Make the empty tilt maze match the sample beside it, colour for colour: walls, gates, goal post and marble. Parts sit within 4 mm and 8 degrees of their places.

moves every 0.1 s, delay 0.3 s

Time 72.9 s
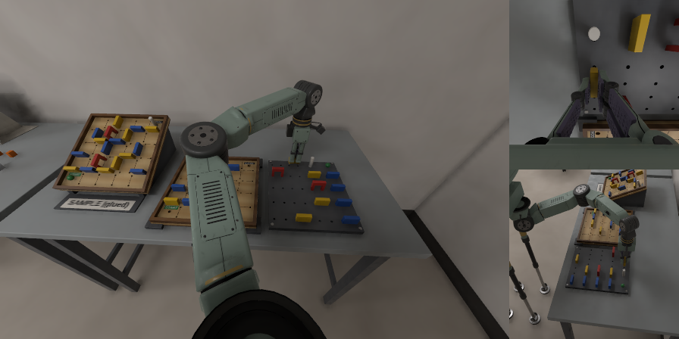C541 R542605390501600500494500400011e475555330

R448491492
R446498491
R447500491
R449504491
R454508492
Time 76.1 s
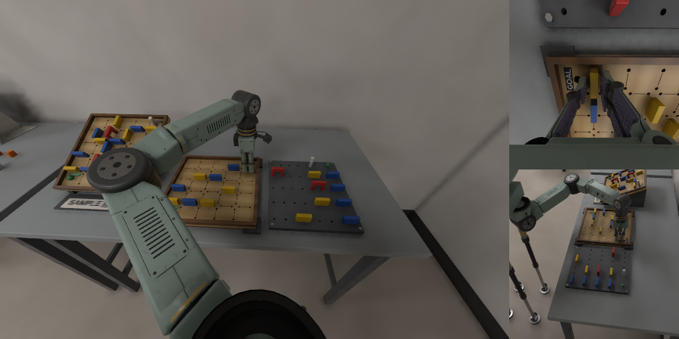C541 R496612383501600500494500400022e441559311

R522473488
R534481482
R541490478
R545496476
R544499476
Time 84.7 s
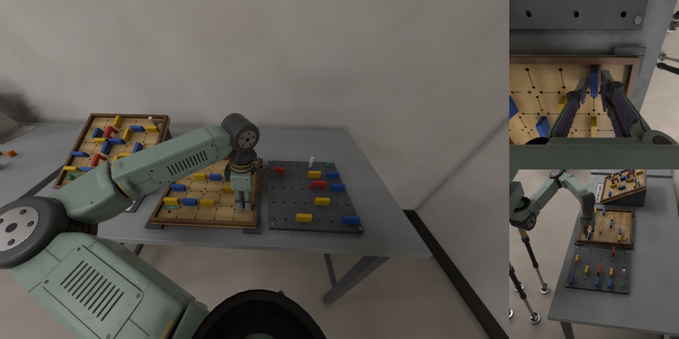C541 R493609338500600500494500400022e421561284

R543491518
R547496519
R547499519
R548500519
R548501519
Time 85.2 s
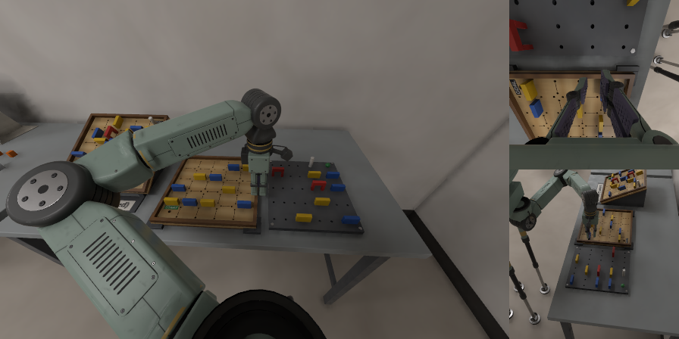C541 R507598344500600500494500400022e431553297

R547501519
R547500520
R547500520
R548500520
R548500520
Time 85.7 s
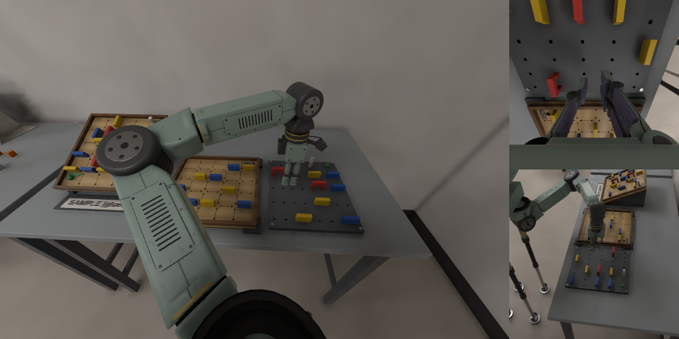C541 R532598353500600499494499400022e451549315

R547501519
R547501519
R545504519
R544508519
R536513516
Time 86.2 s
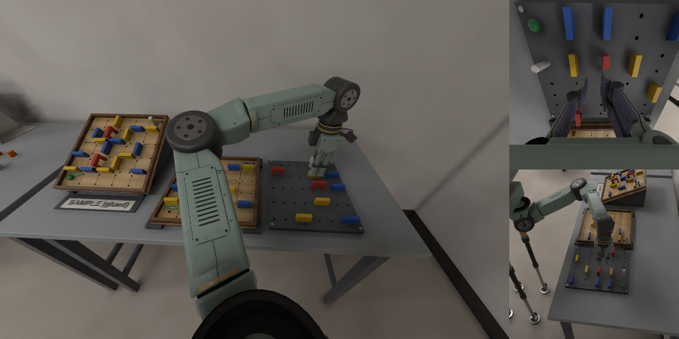C541 R557598363500600499494499400022e475548328

R523517510
R510516505
hold
hold
hold
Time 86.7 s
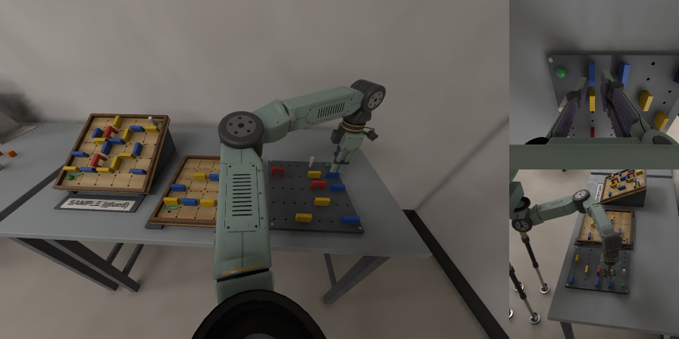C541 R576603371500600499494499400022e495551333

R500508501
R500514501
R499516500
R499511500
R500506500
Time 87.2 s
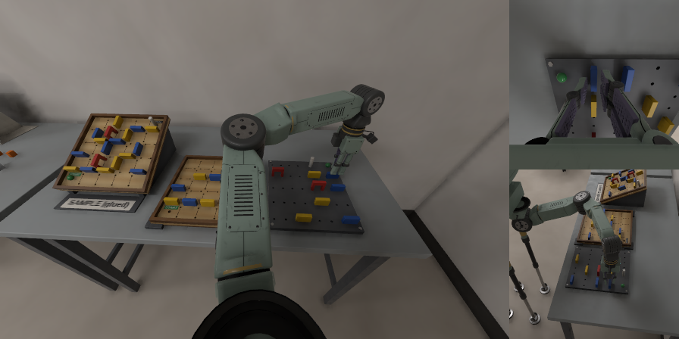C541 R577606372500600500494500400022e496553334

R500503500
hold
hold
R500500500500500500478
hold
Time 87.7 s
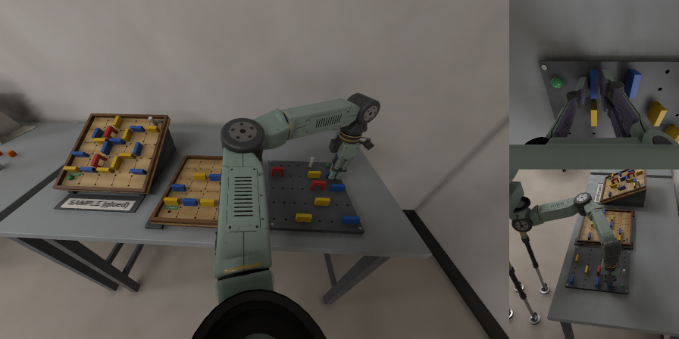C541 R577611372500600500494500400022e495555334

hold
hold
hold
hold
hold
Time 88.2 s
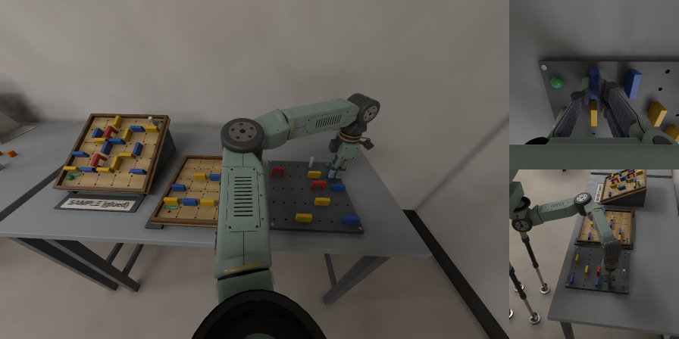C541 R577611372500600500494500400011e495555334

hold
R500496500
R500490500
R499480500500498500500
R496472500500495500500
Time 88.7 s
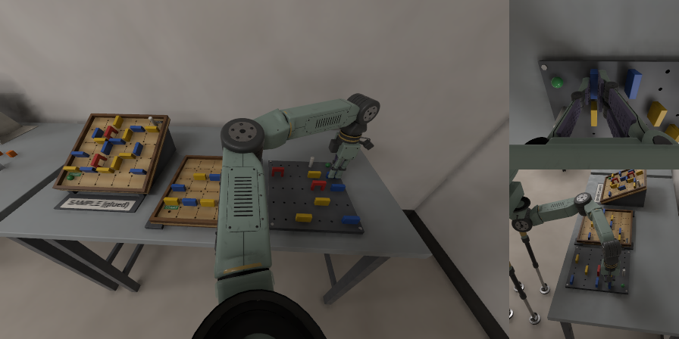C541 R577611372500600500494500400011e495555334

R486468501500490500500
R472471502500486500500
R459478502499484500500
R448487503499483500500
R444495502499484500500
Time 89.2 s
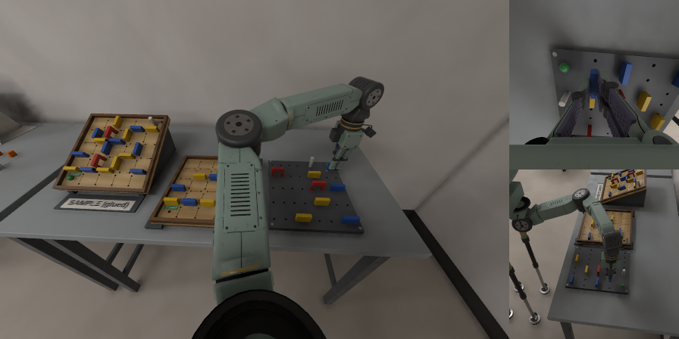C541 R573599372501600501504501400011e493550332

R441499503500483501500
R441500503500483501500
R442500503499484500500
R442500503499484500500
R443500503500484500500
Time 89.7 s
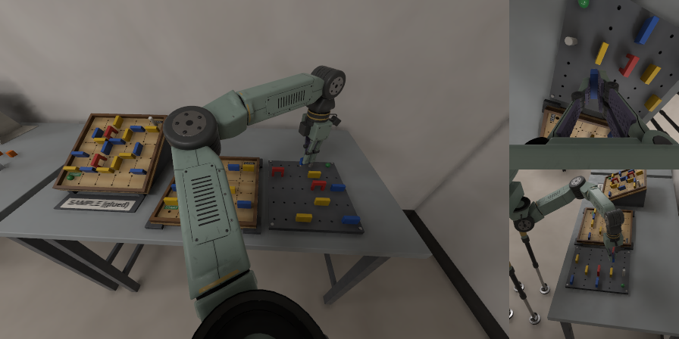C541 R546594374500600501534501406011e472545326

R441500503500483501500
R440500502500483501500
R442500503499484500500
R443500503499484500500
R442500503500484501500
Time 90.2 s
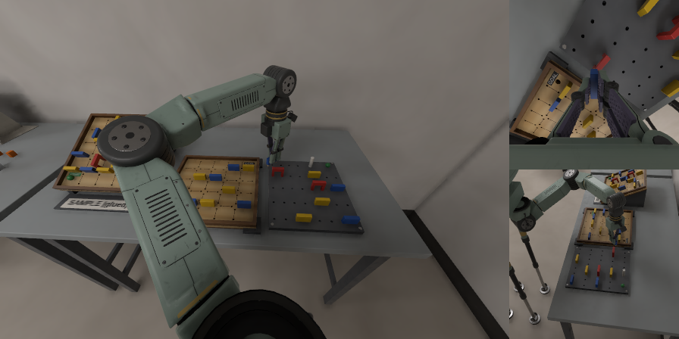C541 R515594375501600501560500420011e452544314

R441500503500483501500
R441500503500483501500
R442500503500483500500
R442500503500484500500
R442500502500484500500
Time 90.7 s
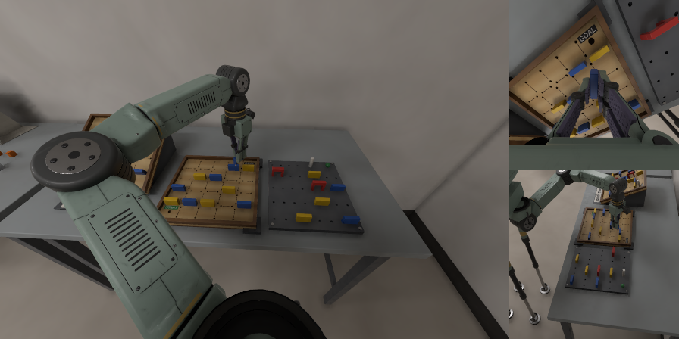C541 R485594377501600500581500441011e438545302

R444502502500484501500
R448506503500483501500
R458512502500483501500
R469518502500484501500
R480520501500485501500
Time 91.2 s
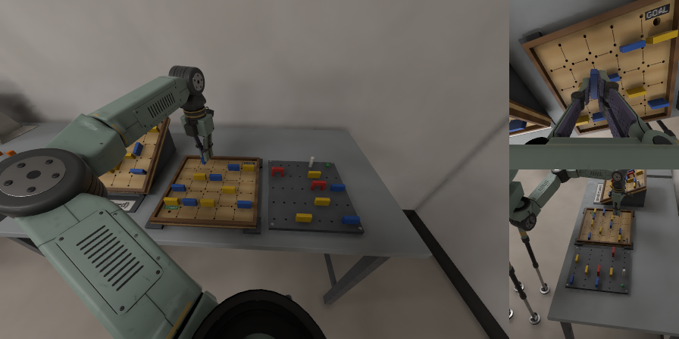C541 R455594378501600500595499468011e431546292

R492518501500489500500
R499513500501493500500
hold
hold
hold
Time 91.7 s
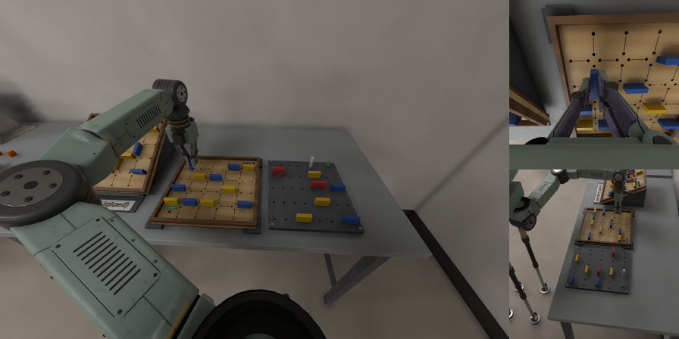C541 R443603379500600500600500493011e428550290

hold
R499507500
R499513500
R500515500
R500511500
R500509499
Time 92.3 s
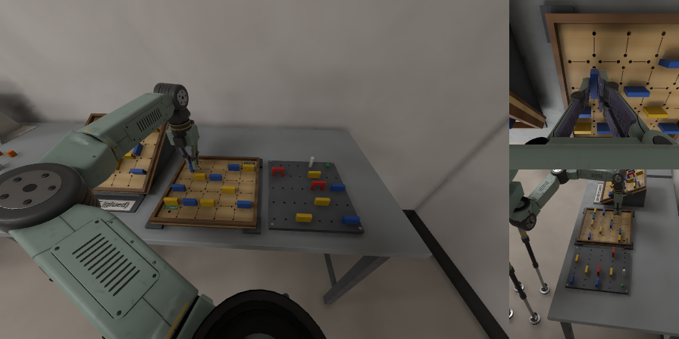C541 R443606379500600501600500494011e427551290

R500509500
hold
R500502500
hold
hold
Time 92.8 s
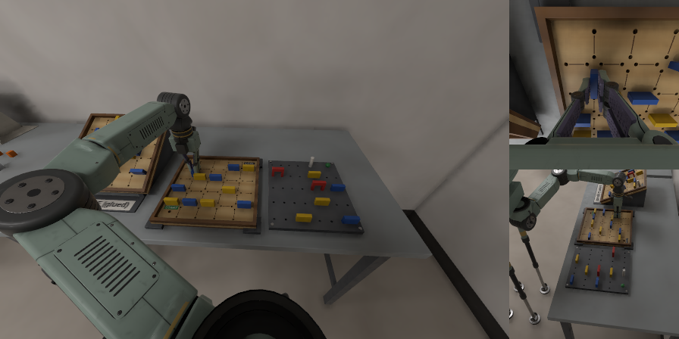C541 R443611379500600501600500494011e426553290

R500501500499500500511
hold
hold
hold
R500495500
R500487500
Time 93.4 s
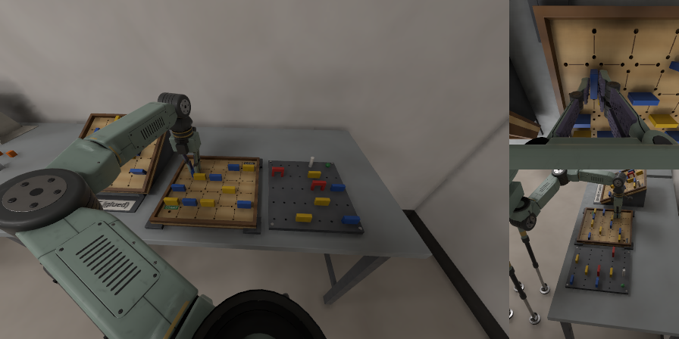C541 R443611379500600500600500494017e426554290

R506480497500503500500
R516479491500507500500
R527482485500512500500
R535489480500516500500
R541495478500519500500
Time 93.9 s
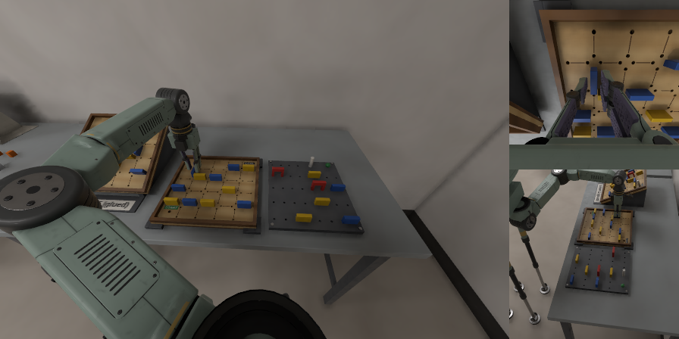C541 R444607378500600500600500493022e427551290

R542499477500519500500
R542500477499520499500
R542501477499520499500
R543501477499520499500
R543500477500520500500
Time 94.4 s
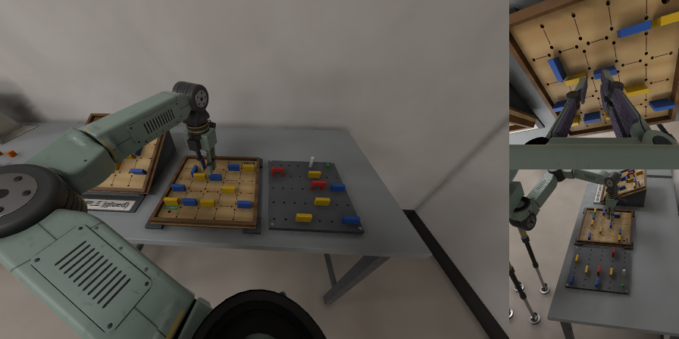C541 R462601368499600501594501465022e426547285

R543500477500520500500
R541500477499519499500
R541500477499519499500
R541500477499519499500
R543500476500520500500
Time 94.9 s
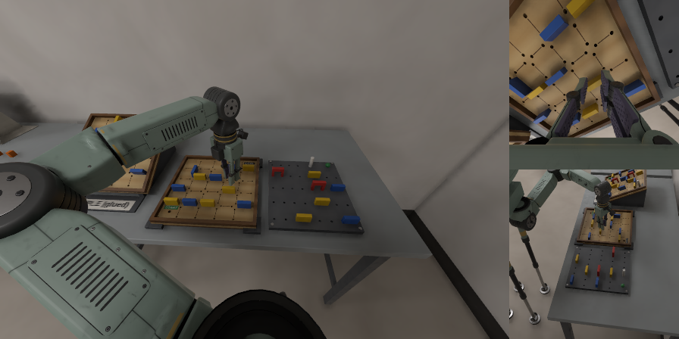C541 R483602356499600501575501434022e427546286

R541500477500519500500
R542500477499520500500
R542500478499520499500
R542500477499520499500
R542500477500519499500
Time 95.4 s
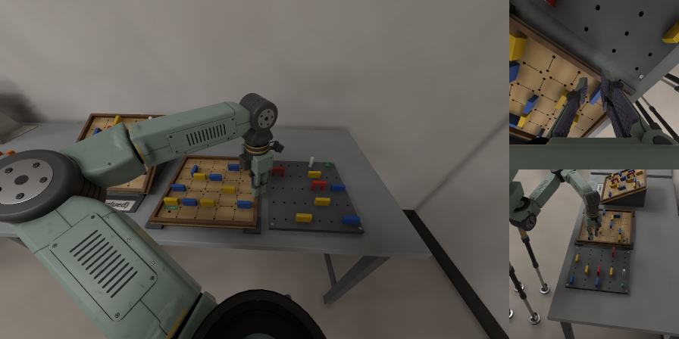C541 R505601344500600501548501412022e431546292

R541501478500519500500
R541503477500519500500
R536506480499517499500
R526509485499513499500
R515508492500508499500
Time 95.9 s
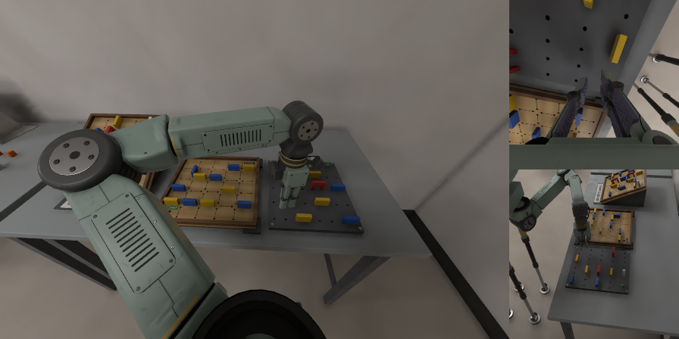C541 R527602332500600500515501401022e441544304

R507505497
R501501500500501500500
hold
hold
R500507500
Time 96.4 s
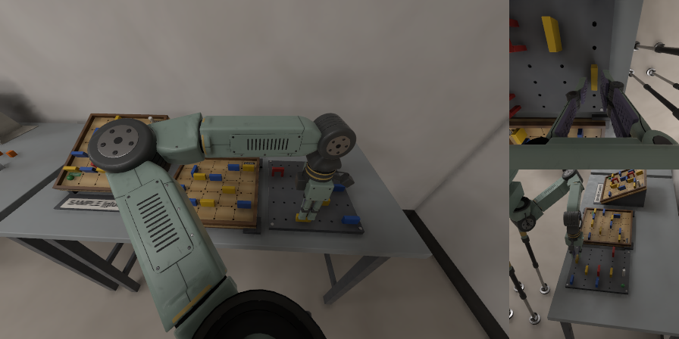C541 R539605325500600500494500400022e449545312

R500513500
R500514500
R499511500
R500507500
R500503500
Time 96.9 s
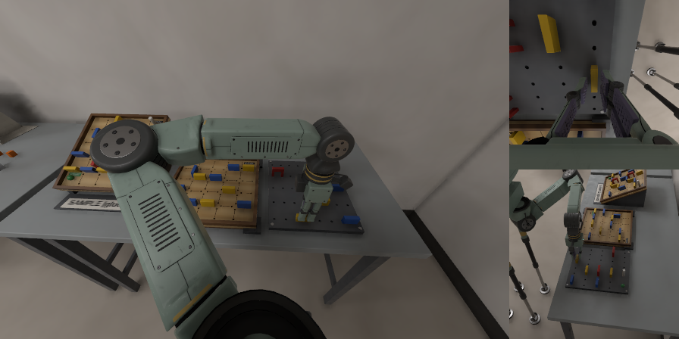C541 R539608325500600500494500400022e449546313

R500501500
R500501500500500500478
hold
R500500500
hold
